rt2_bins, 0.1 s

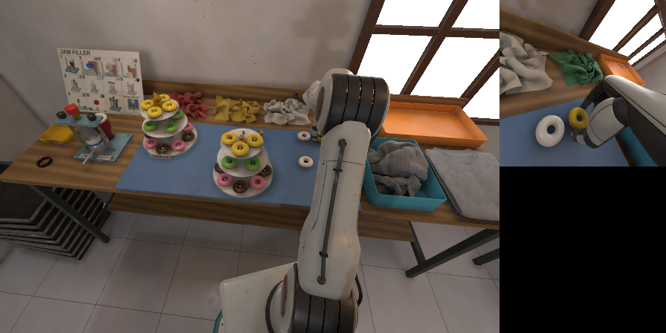R 689 -360 40, 0 1 -100, 38 -92 -1, 33, tips 21 28 177, 21 102 178, 9 62 99, -14 58 88, -30 57 80. Base. Camera 18 137 726, 63 -15 -76, -23 -97 0

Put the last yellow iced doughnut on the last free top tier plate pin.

0 128 133 140 128 128 126 223 128 128 128 128 128 128 128 128 128 128 128 128 128 128 128 128 128 128
